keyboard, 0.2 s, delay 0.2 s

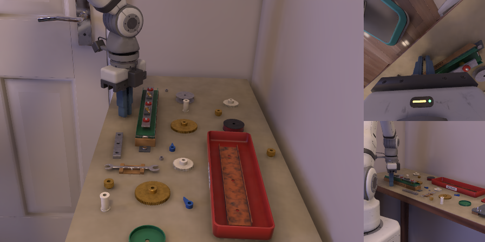R -120 430 861, 0 100 0, 55 0 84, 7. Base. Camera 444, 2 47 89, 100 -5 0

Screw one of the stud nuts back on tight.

> r13 q3 x7
